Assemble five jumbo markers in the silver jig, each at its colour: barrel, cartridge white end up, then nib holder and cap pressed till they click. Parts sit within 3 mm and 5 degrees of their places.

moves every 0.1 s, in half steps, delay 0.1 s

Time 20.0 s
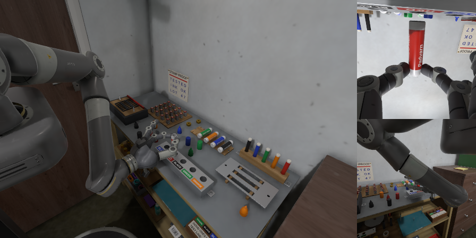C533 R495612386572501570430501572017t500477675i530600675m500517677r470600675e418551410

hold
hold
R500504500
R504510502e498508497
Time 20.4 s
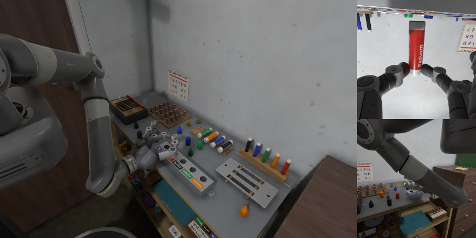C533 R495613386572500569431501572017t500477675i530600675m500517677r470600675e418551410

R504512502
R501512502
R500512500
R502510499e516502498
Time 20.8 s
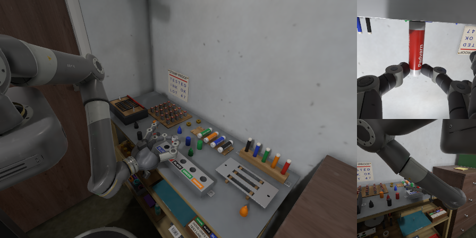C533 R496615387572500569431501572017t500477675i530600675m500517677r470600675e418553409

Re517498500
R500502500
hold
hold
